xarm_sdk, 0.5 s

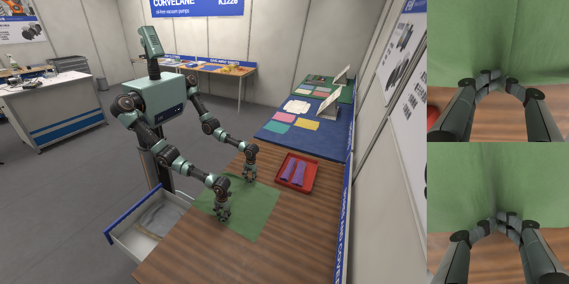R 595 -158 818, 2 0 -100, 100 0 2, 0, tips 0 -11 145, 12 4 146, -12 4 147. L 593 179 818, 2 0 -100, -100 -1 -2, 0, tips 0 11 146, 12 -2 146, -12 -5 147. Base. Camera 927 -703 1716, -48 69 -55, 83 56 -2
right.set_servo_cartesian([594.8, -158.4, 817.6, 178.6, 0.2, 90.0])
right.set_gripper_position(0)
right.move_thumb(0.0, -10.7, 145.0)
right.move_index(11.5, 4.2, 146.5)
right.move_middle(-11.5, 3.7, 146.8)
left.set_servo_cartesian([593.0, 178.7, 817.7, -178.6, 0.0, -89.7])
left.set_gripper_position(0)
left.move_thumb(0.0, 10.7, 146.0)
left.move_index(11.5, -2.0, 146.5)
left.move_middle(-11.5, -5.3, 146.8)
base.move(0.0, 0.0, 0.0)

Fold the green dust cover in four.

right.set_servo_cartesian([593.6, -158.3, 825.6, 178.9, 0.2, 90.0])
right.move_thumb(0.0, 14.5, 130.6)
right.move_index(11.5, -15.3, 135.2)
right.move_middle(-11.5, -17.9, 135.0)
left.set_servo_cartesian([593.5, 179.1, 825.7, -179.3, -0.1, -89.6])
left.move_thumb(0.0, -17.1, 129.9)
left.move_index(11.5, 18.4, 134.7)
left.move_middle(-11.5, 15.2, 135.7)
base.move(-0.1, 0.0, 0.0)
